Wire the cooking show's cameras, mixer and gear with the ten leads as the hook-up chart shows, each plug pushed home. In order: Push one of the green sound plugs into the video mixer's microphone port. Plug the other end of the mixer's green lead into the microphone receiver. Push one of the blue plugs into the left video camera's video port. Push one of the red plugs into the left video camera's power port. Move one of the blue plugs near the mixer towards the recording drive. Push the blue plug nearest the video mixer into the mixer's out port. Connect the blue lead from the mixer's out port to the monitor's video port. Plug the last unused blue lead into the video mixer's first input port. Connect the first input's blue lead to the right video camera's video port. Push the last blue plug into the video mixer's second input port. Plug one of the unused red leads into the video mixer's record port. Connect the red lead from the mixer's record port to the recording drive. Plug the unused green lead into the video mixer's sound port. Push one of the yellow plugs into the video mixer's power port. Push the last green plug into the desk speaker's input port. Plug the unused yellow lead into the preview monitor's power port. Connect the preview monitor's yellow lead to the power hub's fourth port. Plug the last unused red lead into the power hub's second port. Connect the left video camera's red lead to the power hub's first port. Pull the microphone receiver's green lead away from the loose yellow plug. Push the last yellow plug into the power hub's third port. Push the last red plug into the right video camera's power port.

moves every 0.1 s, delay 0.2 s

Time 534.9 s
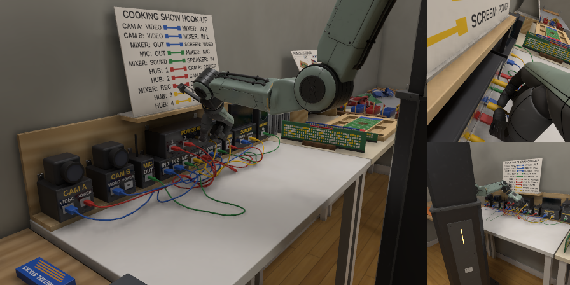C516 R497580537471594519561503579000t522548628i524571631m508554575r487552567e560522440

Rt504520488i505479487
Rt504522486i505477485
R496499502
R495499503
R493499504
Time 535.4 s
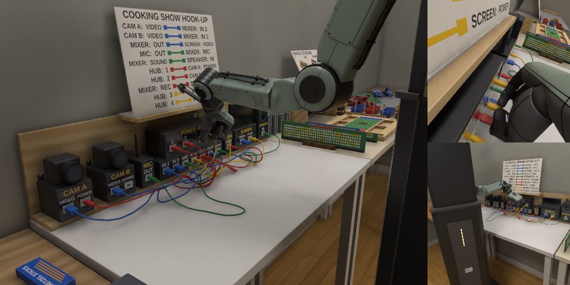C516 R497580537471594519561503579000t522548628i524571631m508554575r487552567e560522440

R491499505
R490498505
R490498505
R491498505
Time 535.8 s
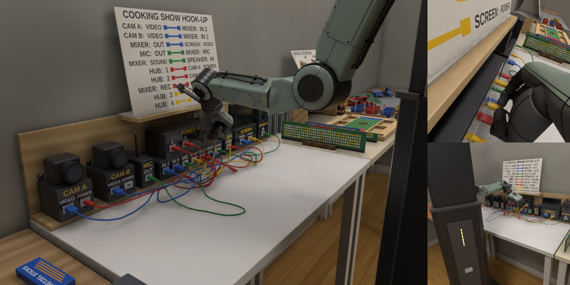C516 R496580537471594519561503579000t522548628i524572631m508554575r487552567e559522441

hold
hold
Rt504517490i504483490
R496499502t501506497i501494497
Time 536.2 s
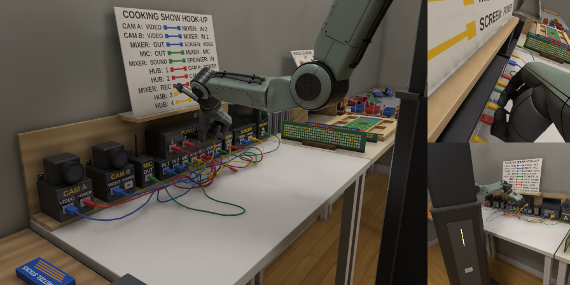C516 R495579538471594519561503579000t521548628i524571631m508554575r487552567e558521442

R497499502t500499500i499500500
R498500501i499501500
R500500500t500499500
R502499499t500499500i500501500
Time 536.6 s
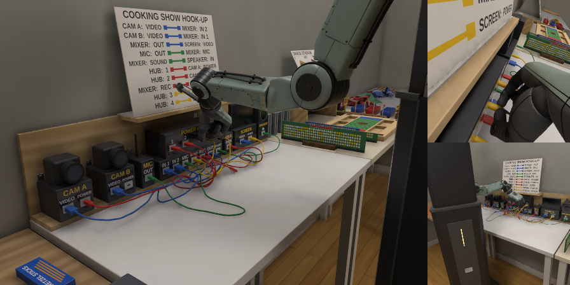C516 R495579538471594519561503579000t521548628i524572631m508554575r487552567e558521442

R504494497t500497500i500503500
R507488495t500495500i499504500
R514486490t501494500i500502500m500499504r500499504
R524488485501502501500t501495500i500500499m500498508r500498506
